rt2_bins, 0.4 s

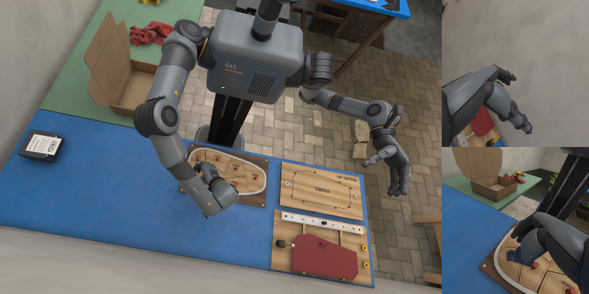R 409 -109 115, 7 -42 -90, -98 -18 1, 29, tips 17 24 123, 26 70 125, 6 70 124, -13 40 65. L 394 426 460, 85 -52 -11, -52 -85 2, 96, tips 17 13 122, 29 -106 123, 6 -107 125, -18 -107 121. Base. Camera 625 -86 992, -39 6 -92, -16 98 13

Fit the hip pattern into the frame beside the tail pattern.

0 128 128 173 126 128 128 176 128 128 128 128 128 128 128 128 128 128 128 129 128 128 128 128 128 128 0 128 128 128 128 128 128 128 128 128 128 128 128 128 128 128
